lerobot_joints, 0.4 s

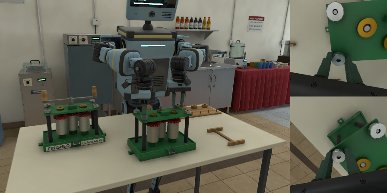R joints 101 27 -103 53 99 -82 138, 609 -272 194, 0 0 -100, -92 40 0, 28. L joints 98 -5 -96 55 -87 86 -138, 520 -52 194, -1 1 -100, -29 -96 0, 29. Torso joints 512. Base. Camera 1469 -644 540, -88 38 -27, 40 92 1
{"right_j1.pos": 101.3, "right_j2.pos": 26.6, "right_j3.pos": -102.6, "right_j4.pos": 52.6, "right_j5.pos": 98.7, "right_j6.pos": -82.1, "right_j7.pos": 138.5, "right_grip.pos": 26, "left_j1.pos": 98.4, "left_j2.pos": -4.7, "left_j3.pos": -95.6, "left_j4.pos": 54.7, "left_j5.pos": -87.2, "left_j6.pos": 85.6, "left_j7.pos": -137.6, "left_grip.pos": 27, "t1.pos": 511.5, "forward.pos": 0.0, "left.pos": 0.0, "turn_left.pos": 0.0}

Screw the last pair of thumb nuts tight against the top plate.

{"right_j1.pos": 101.2, "right_j2.pos": 26.7, "right_j3.pos": -102.4, "right_j4.pos": 52.7, "right_j5.pos": 98.5, "right_j6.pos": -82.2, "right_j7.pos": 135.1, "right_grip.pos": 39, "left_j1.pos": 98.3, "left_j2.pos": -4.7, "left_j3.pos": -95.6, "left_j4.pos": 54.6, "left_j5.pos": -87.1, "left_j6.pos": 85.6, "left_j7.pos": -134.8, "left_grip.pos": 39, "t1.pos": 511.5, "forward.pos": 0.0, "left.pos": 0.1, "turn_left.pos": 0.0}
